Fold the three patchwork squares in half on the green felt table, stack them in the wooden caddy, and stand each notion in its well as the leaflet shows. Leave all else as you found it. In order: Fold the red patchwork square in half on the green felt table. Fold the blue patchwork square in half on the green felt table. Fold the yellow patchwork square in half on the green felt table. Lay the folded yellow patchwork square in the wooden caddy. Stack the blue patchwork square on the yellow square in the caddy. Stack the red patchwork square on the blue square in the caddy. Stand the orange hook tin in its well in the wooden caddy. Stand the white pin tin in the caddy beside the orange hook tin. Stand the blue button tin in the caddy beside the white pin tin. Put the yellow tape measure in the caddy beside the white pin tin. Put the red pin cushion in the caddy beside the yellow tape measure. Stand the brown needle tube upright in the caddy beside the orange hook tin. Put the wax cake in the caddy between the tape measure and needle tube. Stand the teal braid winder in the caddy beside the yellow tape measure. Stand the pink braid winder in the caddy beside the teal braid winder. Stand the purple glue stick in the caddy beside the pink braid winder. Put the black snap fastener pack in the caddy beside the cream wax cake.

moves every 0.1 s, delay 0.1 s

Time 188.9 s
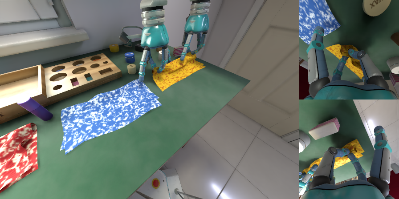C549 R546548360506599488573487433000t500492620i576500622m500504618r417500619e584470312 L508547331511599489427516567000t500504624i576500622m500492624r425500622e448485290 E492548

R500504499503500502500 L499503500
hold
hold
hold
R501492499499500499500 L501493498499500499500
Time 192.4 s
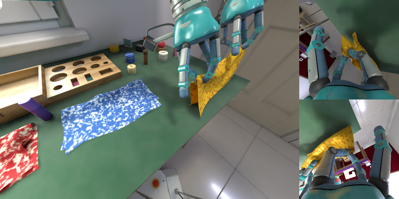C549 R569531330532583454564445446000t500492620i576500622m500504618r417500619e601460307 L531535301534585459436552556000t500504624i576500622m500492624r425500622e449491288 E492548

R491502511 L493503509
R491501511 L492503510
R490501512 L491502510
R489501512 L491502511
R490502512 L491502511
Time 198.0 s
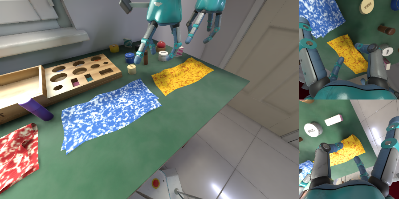C549 R547532357497600500574502433040t500473623i596500609m500527623r405500610e598460308 L511533329499600501425499566041t500527623i596500609m500472623r405500609e448475292 E492548

R492512500503498502500t500501500i501500500m500499500r499500499 L500513504502499501500t500490497i498500502m500514495r501500500
R493513500503498502500m500505502 L501514504502499501500t500503502i501500500m500495502r499500499
R495514501 L501515503502498501500
R497516500502499501500 L500515501
R498516500502499501500 L500515501501499500500
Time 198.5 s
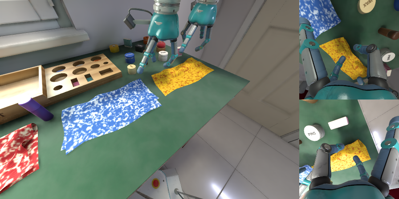C549 R543540358494600504576507436036t500475623i597500608m500525623r404500609e597464309 L511541331497600504423496564034t500524623i595500609m500477622r404500609e451479291 E492548

R499515499501499501500 L500515500t500501500
R500514500 L500514499
R500513500 L500512499
R500510500 L500510500
R500508499 L500508500
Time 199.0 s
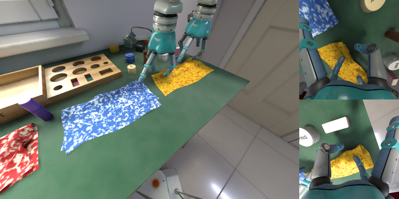C549 R542549358493600505577509437038t500475623i597500608m500526623r404500609e596469309 L511549332497600504423495564038t500525623i596500608m500474623r404500608e452483289 E492548

R500504499
L500500499
hold
R500498499
hold
R500499499 L500499499
R500500499 L500500499
R500501499 L500501499
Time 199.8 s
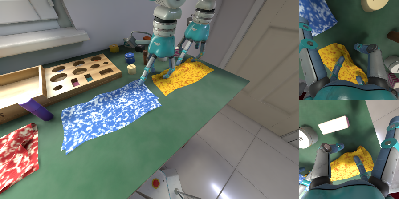C549 R542551358492600505577509437038t500475623i597500608m500526623r404500609e595471309 L511551332497600504423495564038t500525623i596500608m500474623r404500608e453484289 E492548

R500501500 L500501499
R500501500 L500501499
L500501499
R500500499
hold
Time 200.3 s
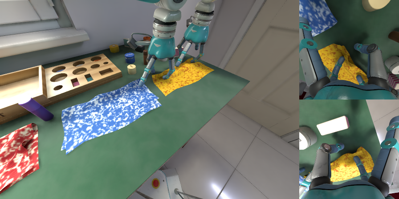C549 R542552358492600505577509437038t500475623i597500608m500526623r404500609e595472309 L511552332498600504423495564037t500525623i596500608m500475622r404500608e453485289 E492548

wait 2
Lm500498501
R500500500
Lm500498502
R500501499
hold
Lm500497502
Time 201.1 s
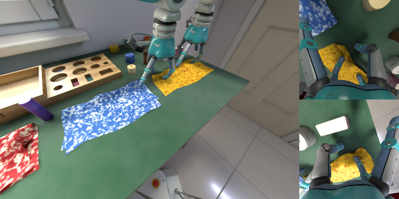C549 R542553358492600505577509437038t500475623i597500608m500526623r404500609e594472309 L511552332498600504423496564037t500525623i596500608m500475623r404500608e453485289 E492548

hold
hold
R499500500
Lm500496501
hold
R500501499
hold
L500500500
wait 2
Rt500504500m500497501 Lt500496500m500502501
Rt500505500m500496500 Lt500495500m500504500
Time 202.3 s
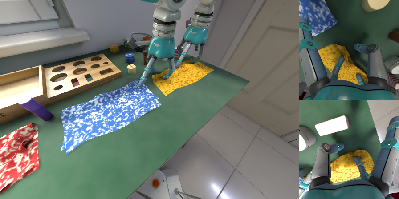C549 R542553358493600505577509437037t500475623i597500608m500525623r404500609e594472309 L511552332498600504423496564038t500525623i596500608m500474623r404500608e454485289 E492548

Rt500505500 Lt500495500m500505500
Rt500505500m500495500 Lt500495500m500505500
Rt500505500 Lt500495500m500505500
Rt500505500m500496501 Lt500495500m500505500
Rt500505500m500496500 Lt500495500m500505500
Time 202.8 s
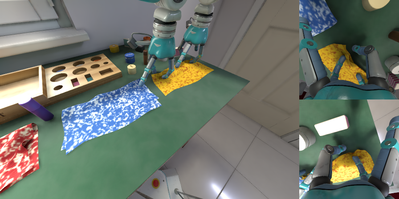C549 R542553358493600505577509437026t500482623i597500608m500521623r404500609e594472309 L511552332498600504423496564026t500518623i596500608m500479623r404500608e454485289 E492548

Rt500505500m500496500 Lt500495500m500505500
Rt500505500m500495500 Lt500495500m500505500
Rt500505500 Lt500495500m500505500
Rt500505500m500496500 Lt500495500m500505500
Rt500505500m500496500 Lt500495500m500505500
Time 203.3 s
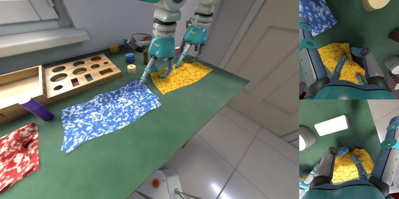C549 R542553358493600505577509437013t500489623i597500608m500516623r404500609e594472309 L511552332497600504423495564011t500511623i596500608m500486623r404500608e454485289 E492548

Rt500505500m500496500 L500500499t500495500m500505500
Rt500505500m500496501 Lt500494499m500505500
R500500500t500505500m500496501 Lt500493499m500505500
R500501500t500505500m500496500 Lt500498499m500506500
Rt500505500m500494500 Lt500491495i499500501m500511494
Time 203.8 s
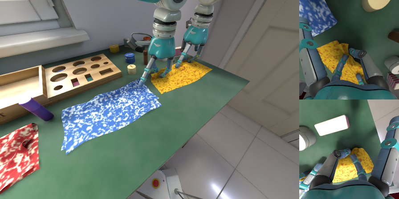C549 R542553358493600505577509437001t500496624i597500608m500511623r404500609e594472309 L511552332497600504423495564003t500507625i596500608m500490624r404500608e454485289 E492548

Rt500509495i499500501m500488494r501500501 Lt500476483i496500504m500530477r504500504
R500501500t500523483i495500504m500469477r504500503 Lt500466471i495500504m500540457r505500504
Rt500533468m500457455r505500504 Lt500464466i495500504m500542450r505500504
Rt500535464i495500504m500456450r505500504 Li495500504m500542451r505500504
Rt500535465i495500504m500456451r505500504 Li495500504r505500504
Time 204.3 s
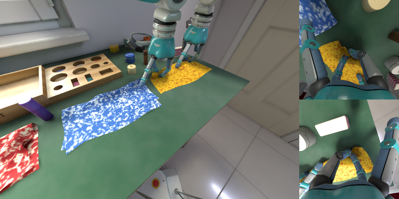C549 R542553358492600505577510437000t500498624i593500611m500510623r407500611e594472309 L511552332497600504423495564000t500505624i592500612m500493623r408500612e453485289 E492548

Ri495500504r505500504 Li495500504r505500504
Ri494500504m500457452r506500504 Li494500504r506500504
Ri494500504r506500504 Li495500504r505500503
R500500500i494500504r506500504 L500501500
Ri494500503r506500503 Li496500502r505500503
